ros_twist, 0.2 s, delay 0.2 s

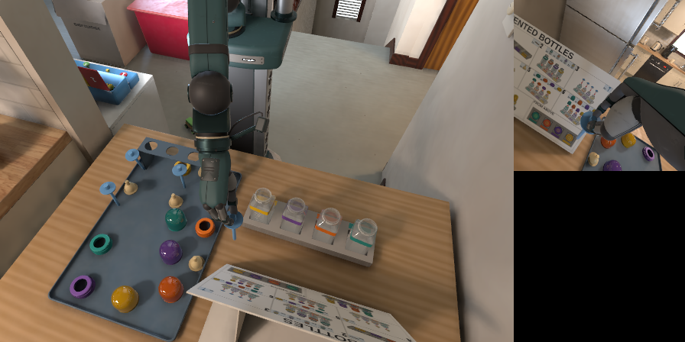R 700 205 265, 5 25 -97, 100 -4 4, 2, tips 15 34 124, 16 58 125, 7 45 63. Base. Camera 983 313 812, -59 -12 -80, -23 97 2

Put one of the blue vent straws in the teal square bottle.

twist: {linear: {x: -0.131, y: 0.203, z: 0.020}, angular: {x: 0.02, y: 0.02, z: 0.38}}
gripper: {position: 0.000}
thumb: {thumb_x: 0.000, thumb_y: 0.000, thumb_z: 0.000}
index: {index_x: 0.000, index_y: 0.000, index_z: 0.000}
middle: {middle_x: 0.000, middle_y: 0.000, middle_z: 0.000}
cmd_vel: {linear: {x: 0.000, y: 0.000}, angular: {z: 0.00}}
